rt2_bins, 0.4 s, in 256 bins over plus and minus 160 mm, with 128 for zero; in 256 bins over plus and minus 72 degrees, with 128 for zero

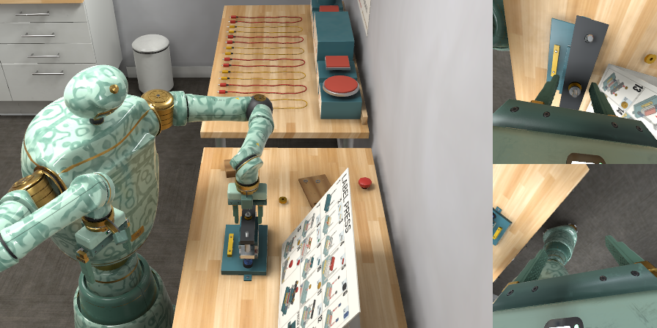R 360 -278 1143, 0 0 -100, 0 -100 0, 110. L 430 191 938, 0 0 -100, 86 51 0, 58. Base. Camera 1171 -887 2147, -45 65 -61, 84 55 -3

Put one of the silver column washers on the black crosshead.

0 128 128 128 128 128 128 0 128 129 148 128 127 131 121 128 128 128
